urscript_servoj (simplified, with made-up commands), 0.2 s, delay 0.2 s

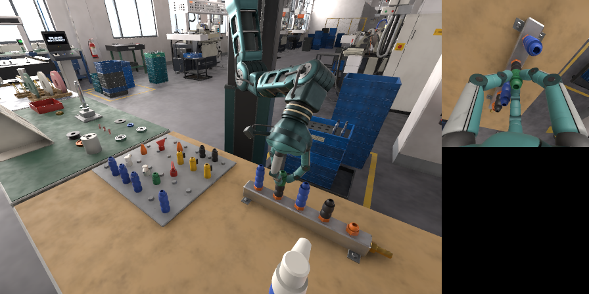R joints -50 15 92 -36 -88 -119, 394 270 107, 0 0 -100, -96 27 0, 15, tips 0 -14 151, 15 8 151, -14 8 151. Torso joints 841. Base. Camera 815 308 438, -76 -38 -52, -45 89 -1
servoj([-0.8649, 0.2540, 1.6080, -0.6218, -1.5364, -2.0834])
rq_move(229)
set_thumb([0.000, -0.014, 0.151])
set_index([0.015, 0.008, 0.151])
set_middle([-0.014, 0.008, 0.151])
set_torso([0.841])
set_base([0.000, 0.000, 0.0000])

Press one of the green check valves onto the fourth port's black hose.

servoj([-0.8649, 0.2543, 1.6063, -0.6221, -1.5348, -2.0825])
rq_move(223)
set_thumb([0.000, -0.017, 0.151])
set_index([0.016, 0.009, 0.151])
set_middle([-0.016, 0.009, 0.151])
